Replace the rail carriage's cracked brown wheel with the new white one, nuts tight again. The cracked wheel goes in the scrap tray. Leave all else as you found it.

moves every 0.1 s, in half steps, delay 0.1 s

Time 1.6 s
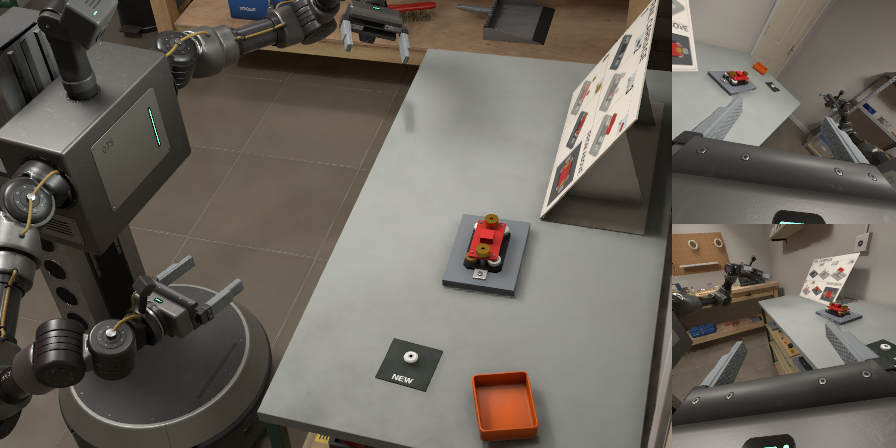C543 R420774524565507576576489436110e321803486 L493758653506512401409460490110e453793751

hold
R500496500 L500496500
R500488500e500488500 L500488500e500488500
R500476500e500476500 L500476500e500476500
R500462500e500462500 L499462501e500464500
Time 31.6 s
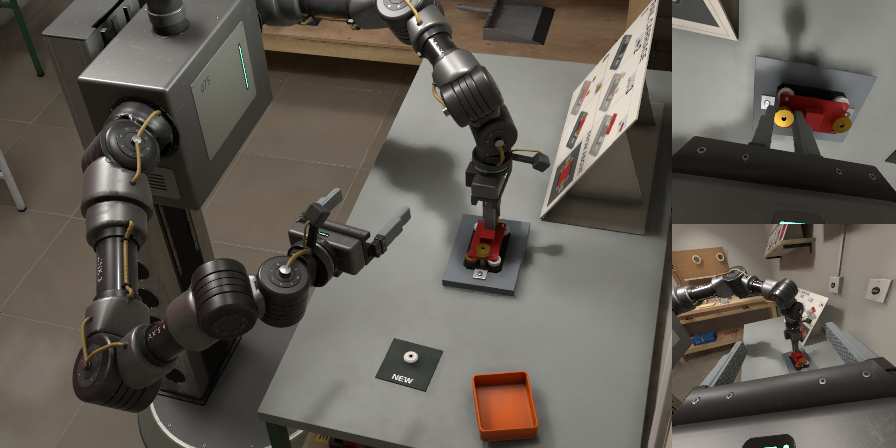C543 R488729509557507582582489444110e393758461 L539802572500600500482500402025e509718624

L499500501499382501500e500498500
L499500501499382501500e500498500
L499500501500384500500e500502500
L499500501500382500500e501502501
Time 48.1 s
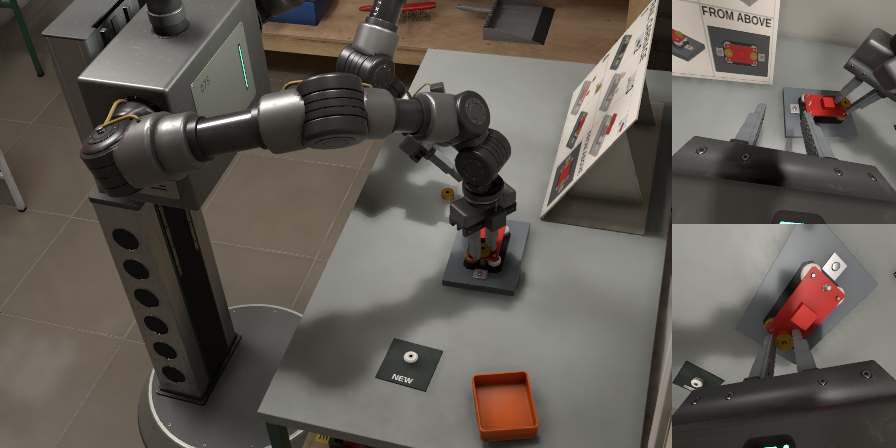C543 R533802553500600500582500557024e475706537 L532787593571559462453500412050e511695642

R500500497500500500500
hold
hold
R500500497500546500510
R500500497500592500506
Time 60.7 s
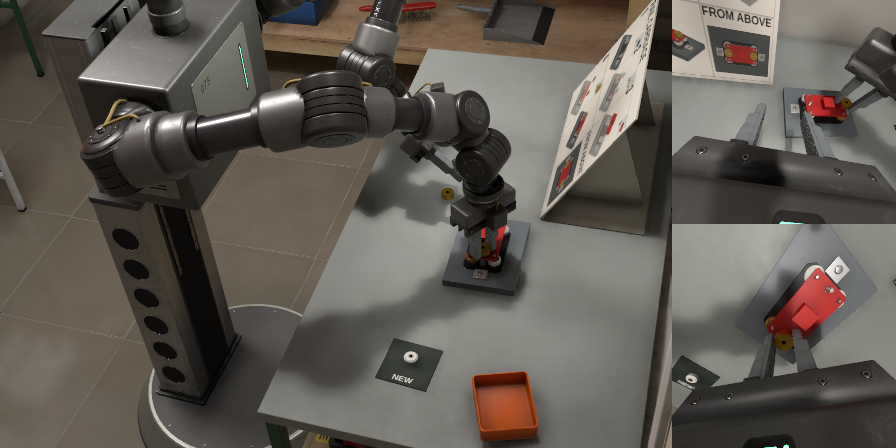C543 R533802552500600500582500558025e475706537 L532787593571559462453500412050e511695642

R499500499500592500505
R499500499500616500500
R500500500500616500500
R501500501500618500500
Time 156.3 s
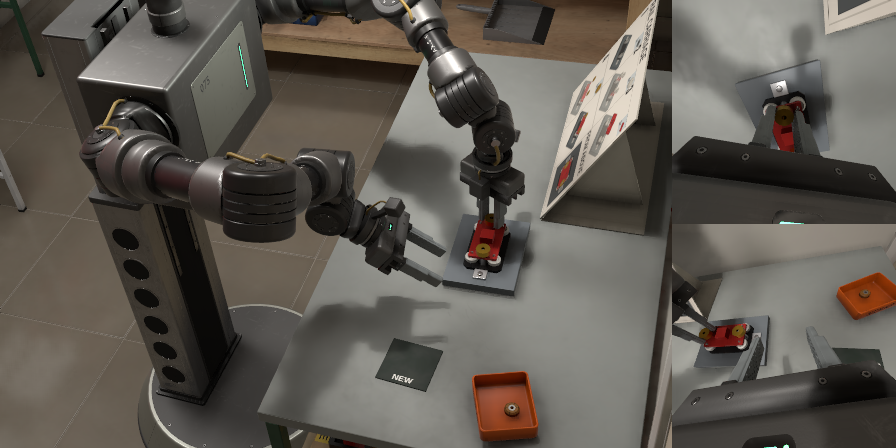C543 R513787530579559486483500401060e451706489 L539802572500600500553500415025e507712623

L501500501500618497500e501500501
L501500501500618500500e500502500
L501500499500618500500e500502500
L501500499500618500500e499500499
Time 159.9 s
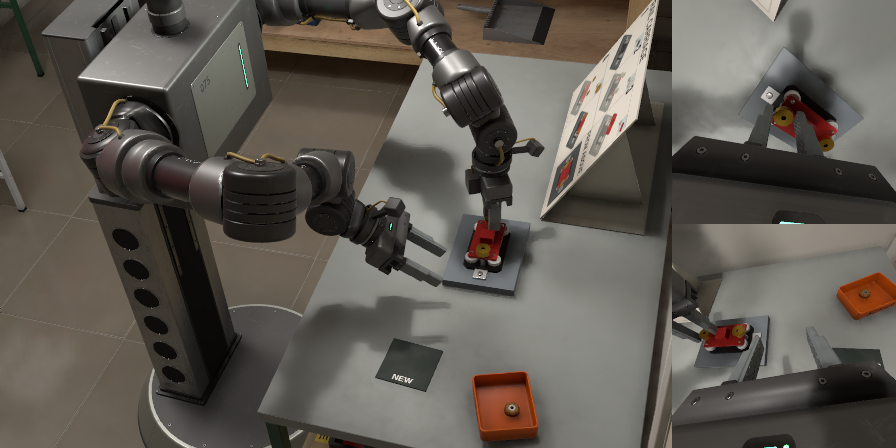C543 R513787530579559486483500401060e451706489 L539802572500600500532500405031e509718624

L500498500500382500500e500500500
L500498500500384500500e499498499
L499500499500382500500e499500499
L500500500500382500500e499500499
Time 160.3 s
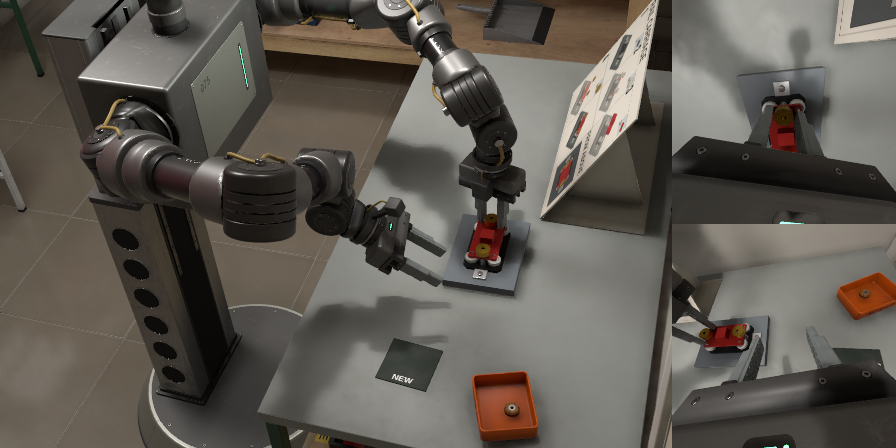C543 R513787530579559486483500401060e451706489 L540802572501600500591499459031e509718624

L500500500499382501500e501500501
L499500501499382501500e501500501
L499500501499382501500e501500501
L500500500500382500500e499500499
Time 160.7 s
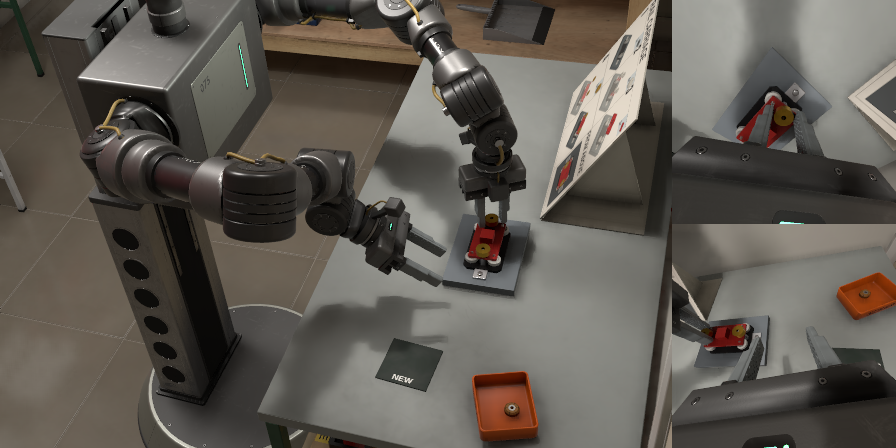C543 R513787530579559486483500401060e451706489 L539802572500600499592500539031e509718624

L501498501500382500500e500500500
L500500500499382501500
L499500501499398501490e501508499
L500502500501474501500
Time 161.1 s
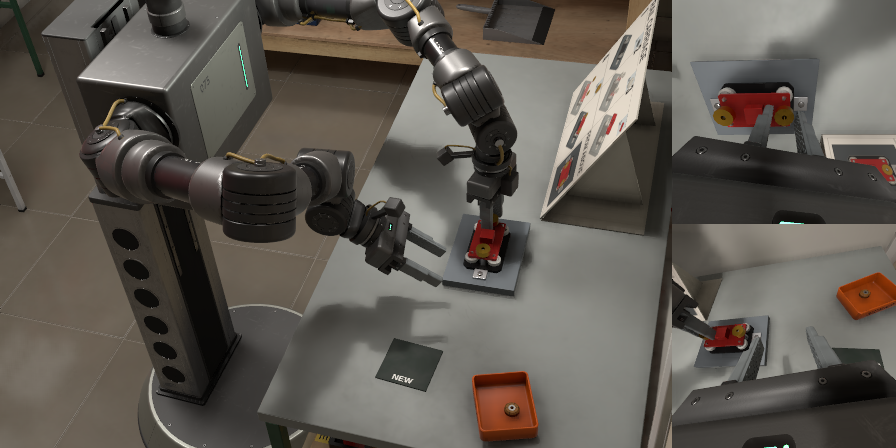C543 R513787530579559486483500401060e451706489 L539802572500600499538500593031e509719624

L500498500500558500500
L499498499500606500500
L500498500500618500500e494470503
L499498501500618500500
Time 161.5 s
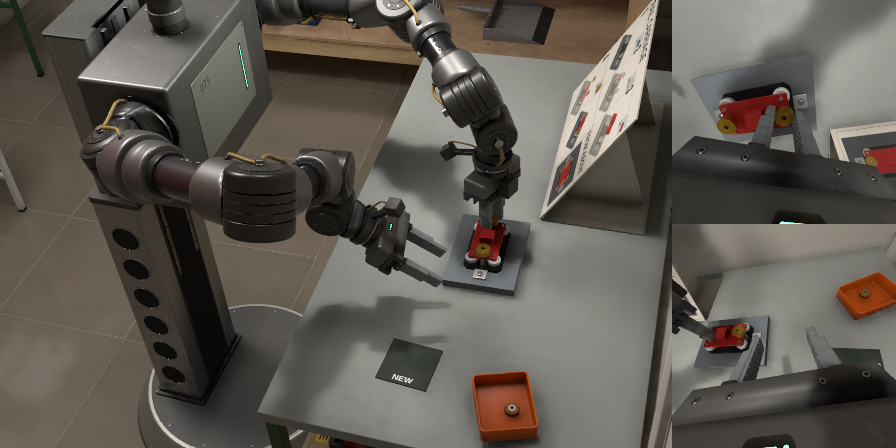C543 R513787530579559486483500401060e451706489 L539802572500600500581500559025e508715624

L499498501501618499500
L499498501501618499500e497490500
L501498501501618499500e500502500
L501498501500618500500e503506503
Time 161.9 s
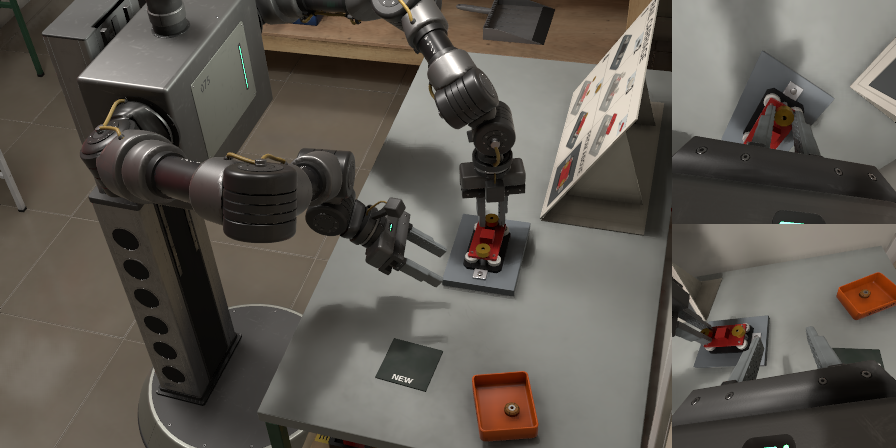C543 R513787530579559486483500401060e451706489 L539802572500600500598500481025e507713623

L501498501499618499500
L501498501499618499500e501498501
L501498501500616497500
L501498501501616499500e499500499
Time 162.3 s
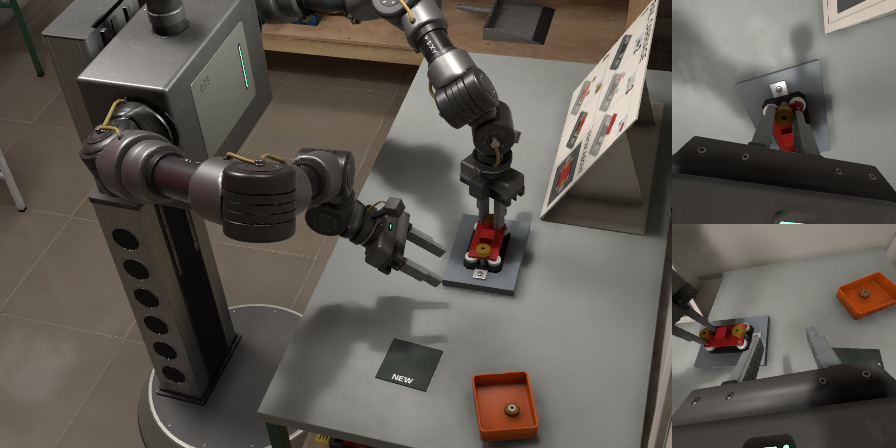C543 R513787530579559486483500401060e451706489 L539802572500600500553500415025e507712623

L501498501500618500500e501504501
L501498501500618500500e501504501
L503498500499618499500e500498500
L501498499499618499500e500498500
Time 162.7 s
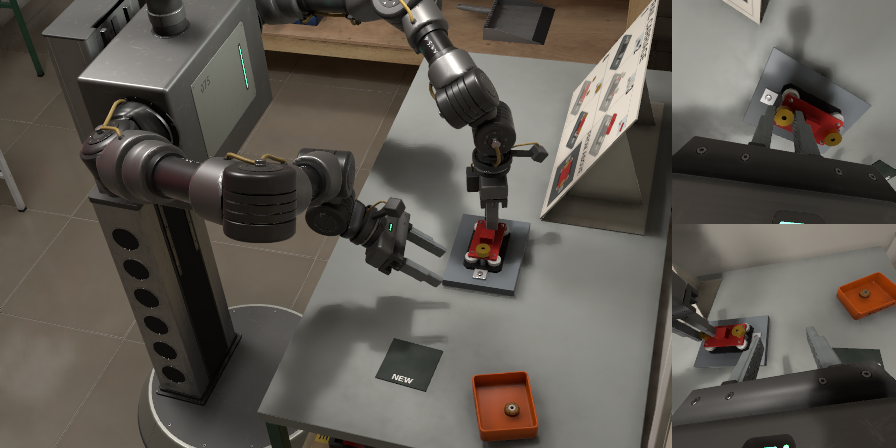C543 R513787530579559486483500401060e451706489 L539802572499600500474500403025e507713623

L501498499499618499500e501500501
L501498499499618499500e500498500
L501498499499620499500e501500501
L501498499499618499500
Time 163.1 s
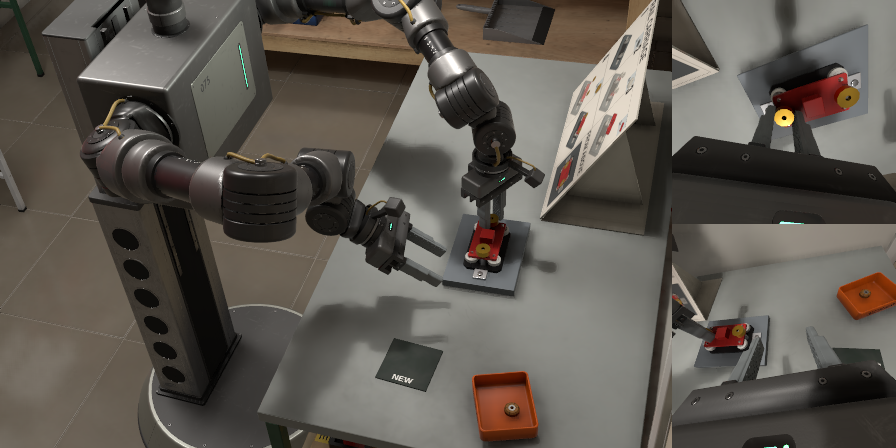C543 R513787530579559486483500401060e451706489 L539802572500600500412500453025e507713623

L501498499499618499500e501500501
L501498499499618499500e501502501
L500498500500618500500e501502501
L500498500500618500500e499496499
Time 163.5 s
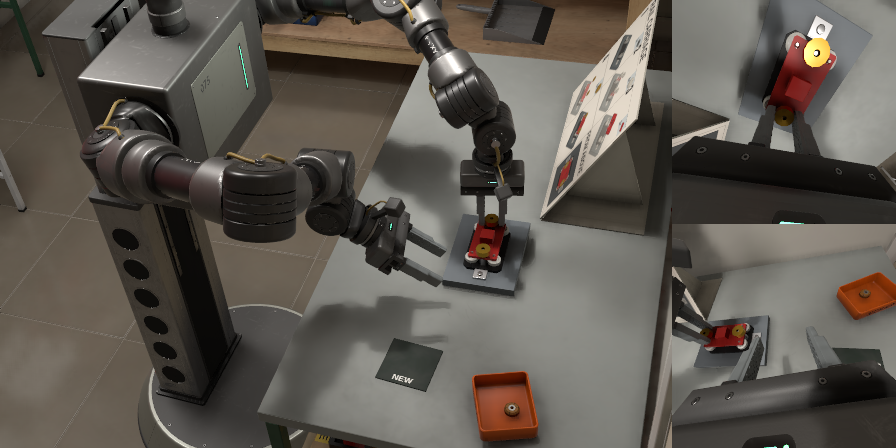C543 R513787530579559486483500401060e451706489 L539803572500600500405500532025e507713623

L500498500499618499500
L499498499499618499500
L499498499500610497500
L500498500501572499500
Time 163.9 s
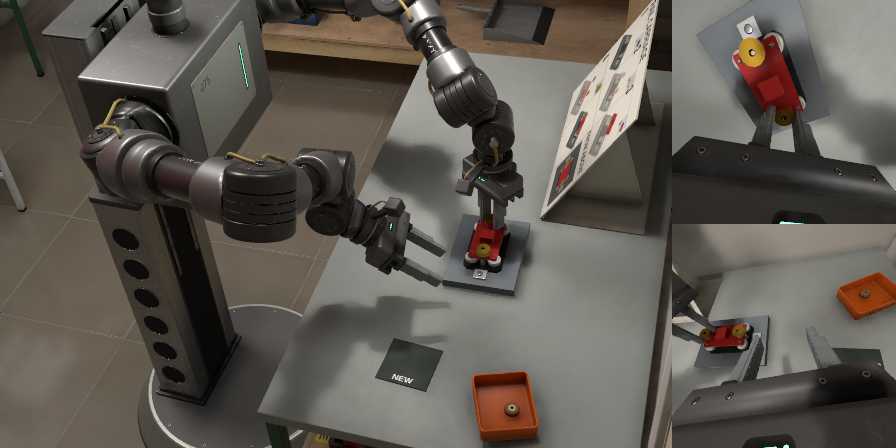C543 R513787530579559486483500401060e451706489 L540803572500600499458501591025e506709623

L500498500500530500500
hold
hold
hold
hold
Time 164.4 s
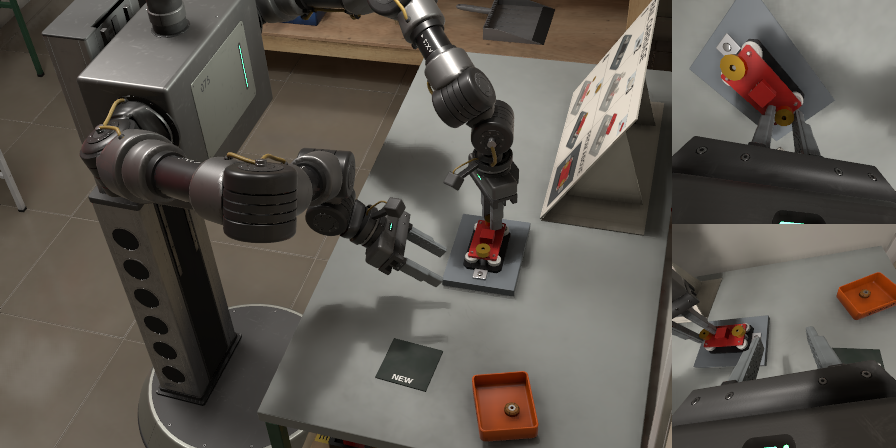C543 R513787530579559486483500401060e451706489 L540803572500600500470500595025e506708623

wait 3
L500496500500456500510
L500496500500410500505
L499496499500384500500
L499496499500384500500
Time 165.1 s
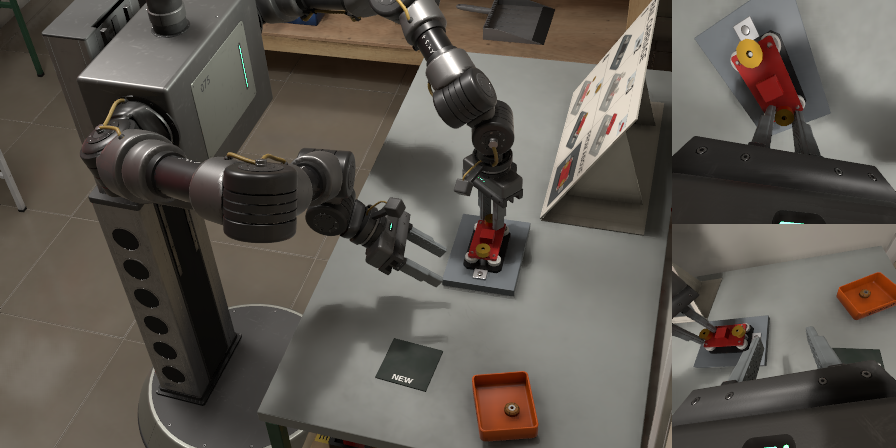C543 R513787530579559486483500401060e451706489 L539803572500600500429500570025e507711623

L499496499499382501500
L500498500499382501500
L499500501500382500500
L500502500500384500500
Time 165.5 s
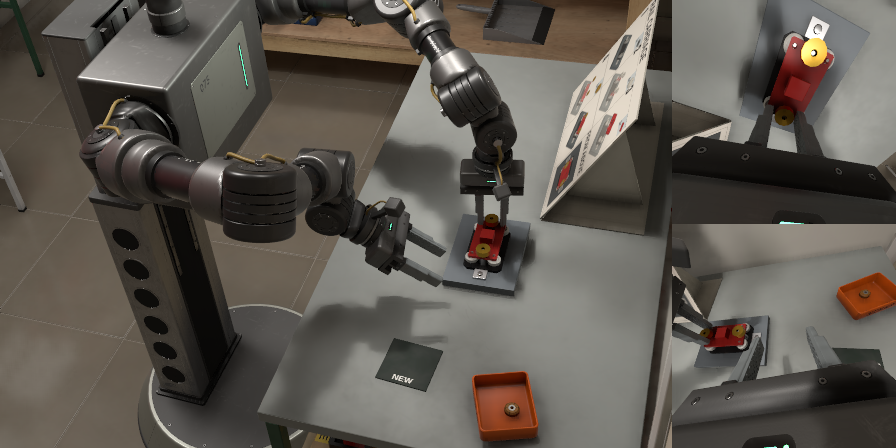C543 R513787530579559486483500401060e451706489 L539802572500600500400500496030e509716624

L500500500500382500500e500510497
L500500500499384501500e500500500
L499498501500386500500
L499500501500384500500e500500500
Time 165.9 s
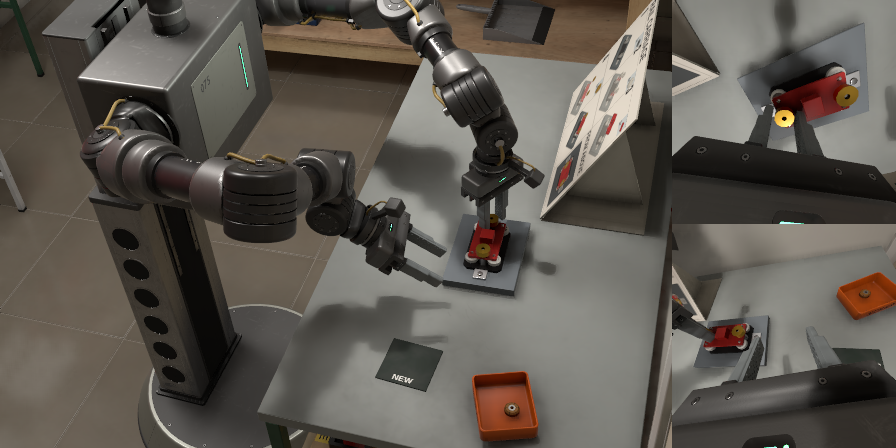C543 R513787530579559486483500401060e451706489 L539802572500600499435500424030e509718624

L499500501500384500500e499496499
L500500500499382501500e499494499
L500500500499384501500e501502501
L500498500500384500500e499498499
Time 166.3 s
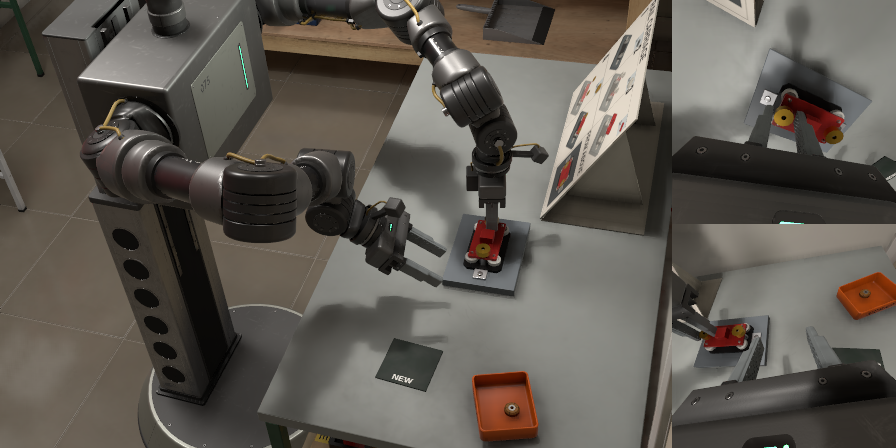C543 R513787530579559486483500401060e451706489 L540802572500600499510499400030e509718624

L499500501500384500500e500500500
L499500501500384500500e500500500
L500500500499384501500e501502501
L500500500499384501500e500498500
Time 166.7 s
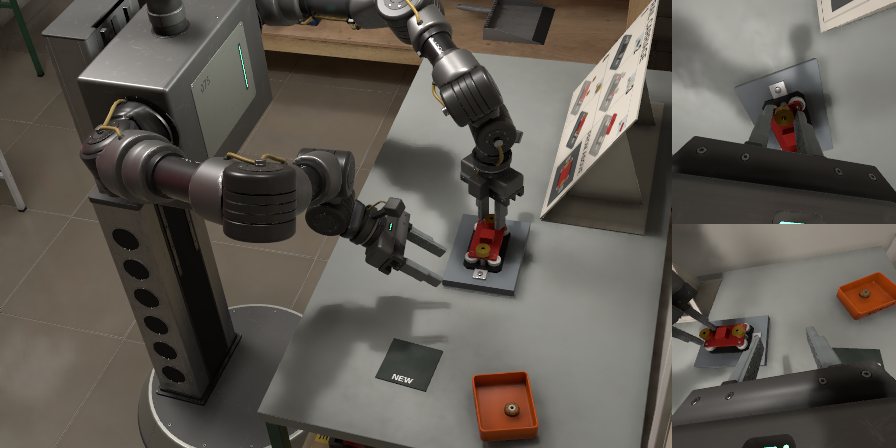C543 R513787530579559486483500401060e451706489 L539802572500600500579499438030e509718624

L500500500499382501500e500498500
L500498500501382501500e499502499
L500498500501382501500e497500497
L500500500500382500500e499500499
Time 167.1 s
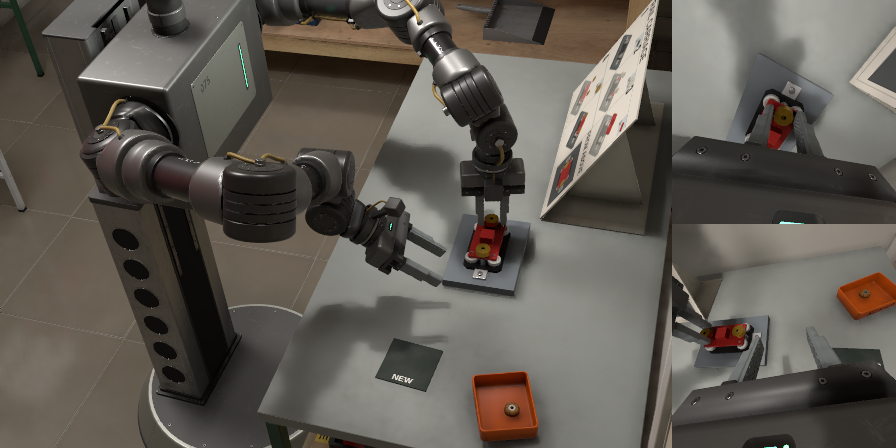C543 R513787530579559486483500401060e451706489 L540802572500600500599500516030e509718624

L500500500500384500500e500500500
L499500501499384501500e503502503
L499500501499386501500
L499500501500398500486e501512499
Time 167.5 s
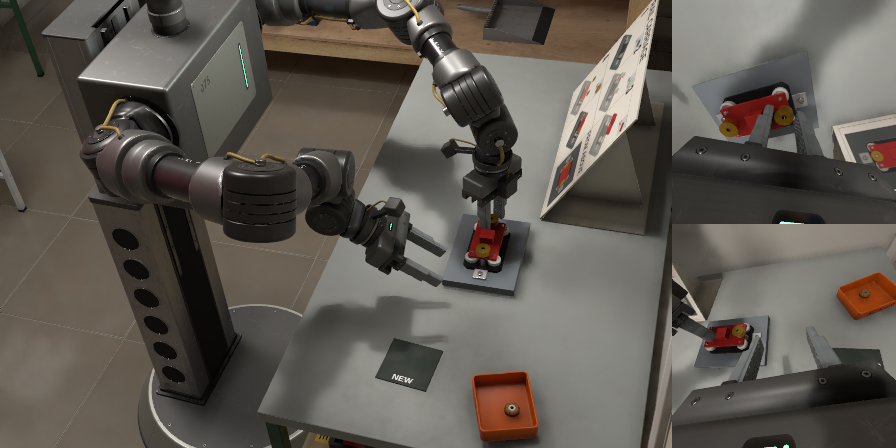C543 R513787530579559486483500401060e451706489 L539802572500600499557500582030e509718624

L500500500500472500500
L501498499500556500500
L501500499500606500500
L501500499500614500500e494470503
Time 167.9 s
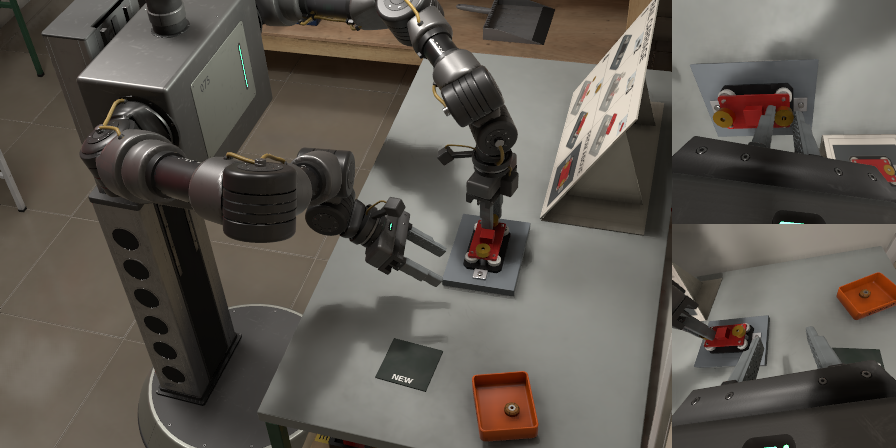C543 R513787530579559486483500401060e451706489 L539802572500600500570500572025e509717624

L501500499499614499500
L500500500500616500500
L500498500501616499500e495486497
L500500500500614497500e499496499
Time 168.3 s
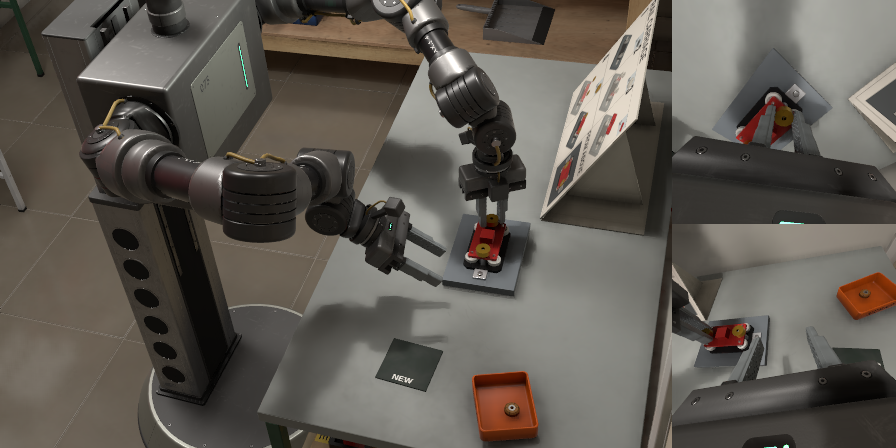C543 R513787530579559486483500401060e451706489 L539802572500600500600500500025e507712623

L500500500499614499500e501500501
L500500500499614499500e501500501
L500500500499614499500e501498501
L500498500499614499500e503500503
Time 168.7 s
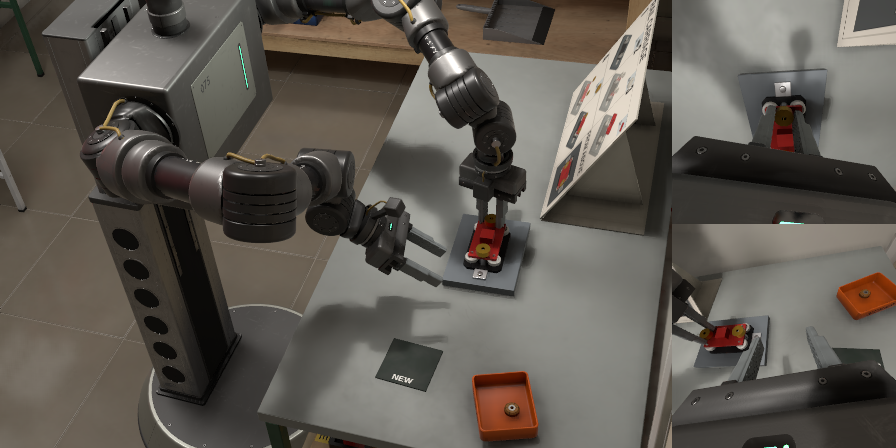C543 R513787530579559486483500401060e451706489 L539802572500600500570500429025e507712623

L500498500499614499500e503502503
L500500500499616499500e501500501
L500500500499616499500e501500501
L500500500499614499500e503500503
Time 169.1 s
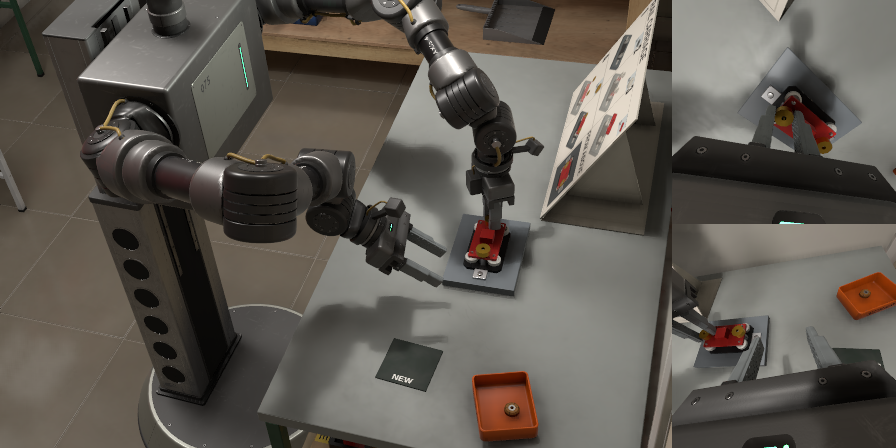C543 R513787530579559486483500401060e451706489 L539802572500600500498500400025e507713623

L500500500499614499500e501498501
L500498500499612499500e501498501
L500500500500600500500e501500504
L500500500500586500500
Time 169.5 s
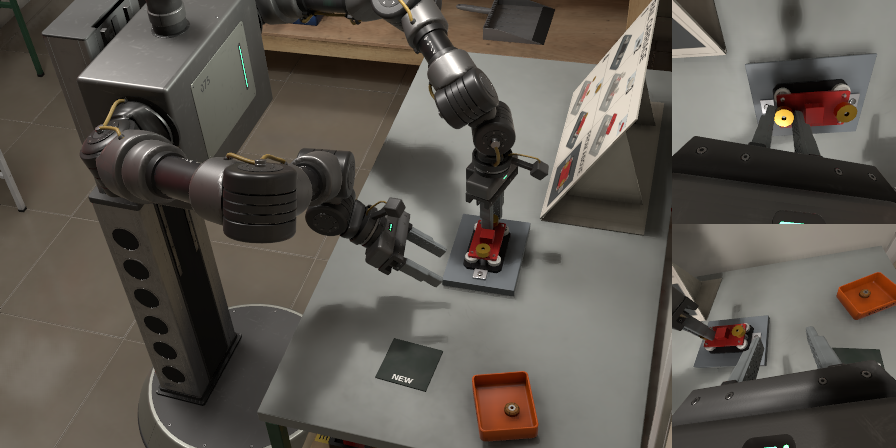C543 R513787530579559486483500401060e451706489 L539802572500600500429500429025e507713623

L500498500500578500500e500500500
L500498500500576500500
L500498500500574500500e503504503
L500498500500574500500
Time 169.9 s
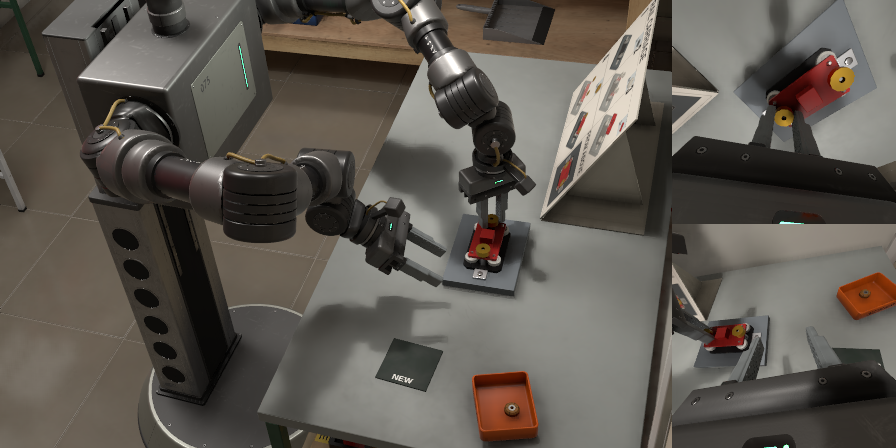C543 R513787530579559486483500401060e451706489 L539802572500600500403500475025e507712623

L500498500500574500500e500500500
L500498500500576500500e501504501
L500498500500576500500
L501498501500574500500e501498504
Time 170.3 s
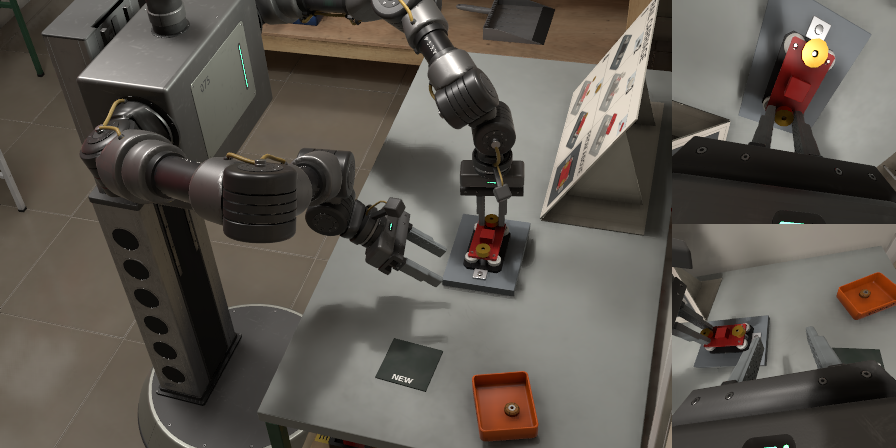C543 R513787530579559486483500401060e451706489 L539802572500600500404500527025e507713623

L501500501500574500500
L501500501500572500500e500496503
L501500501499558499500
L500500500500498500500
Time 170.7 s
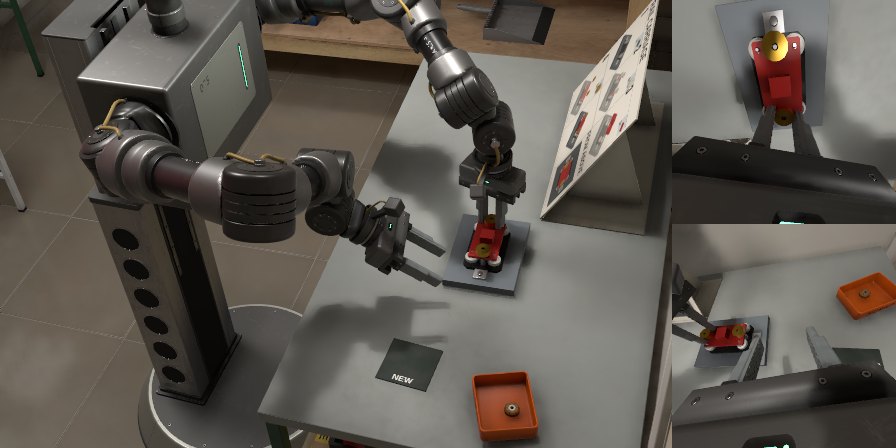C543 R513787530579559486483500401060e451706489 L539802572500600499426500567025e507712624

L500500500
hold
hold
hold
L500500500500498500510
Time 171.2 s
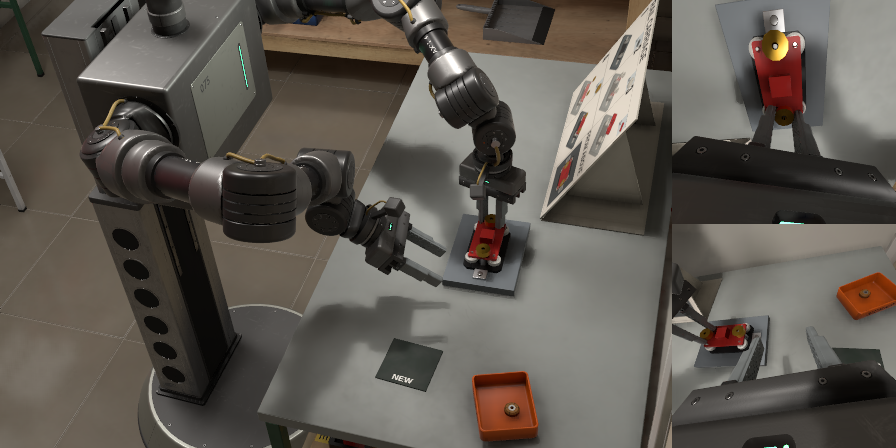C543 R513787530579559486483500401060e451706489 L539802572500600500420500560025e507712623

L500500500500498500506
hold
hold
hold
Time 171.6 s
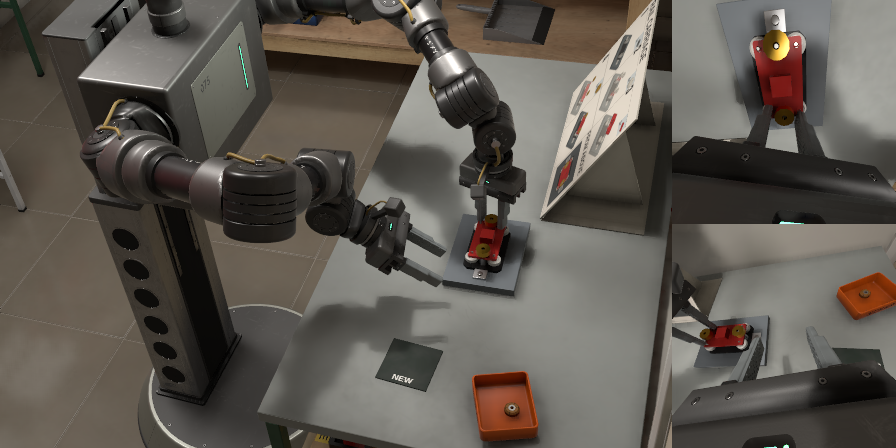C543 R513787530579559486483500401060e451706489 L540803572500600500420500560031e507713623

L500486500
L500466500500500500529
L502456509495486494500
L504458523489466485500
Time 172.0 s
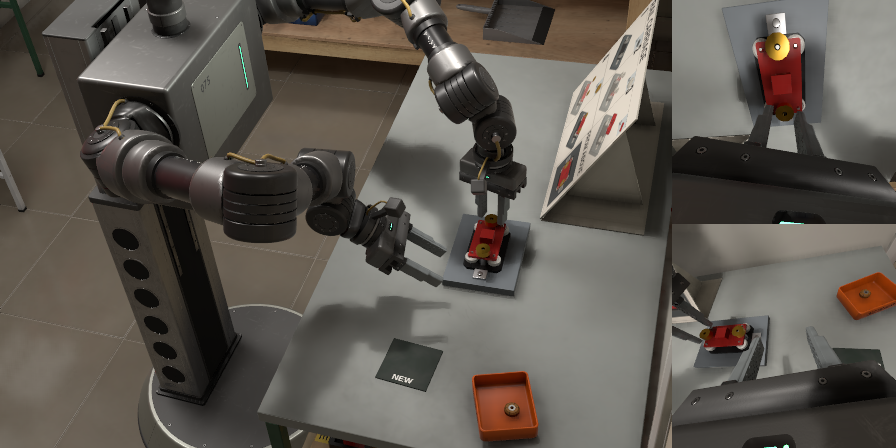C543 R513787530579559486483500401060e451706489 L540797572501600499418502557032e508709626

L509468535480446478500
L513480542472436474500e544476606
L513488545466430474500
L512490543460430477500
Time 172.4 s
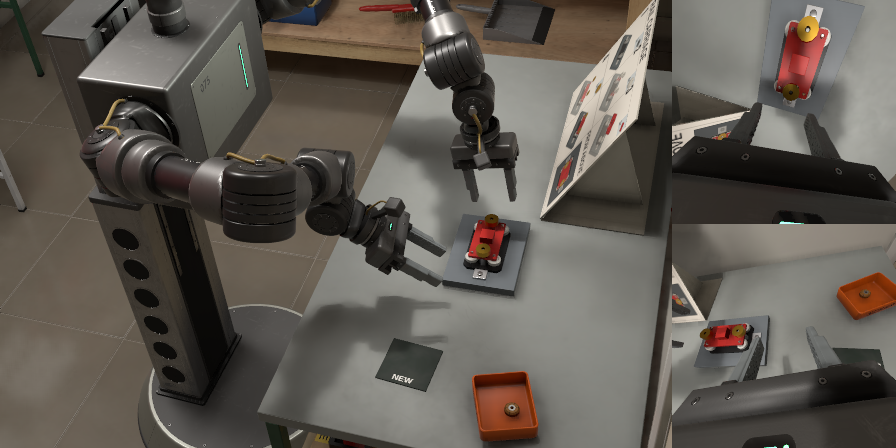C543 R513787530579559486483500401060e451706489 L542793580521597486404524517060e516704645

L510492544456430478500
L512490546451432482500
L512490546448434484500
L512490546445436487500
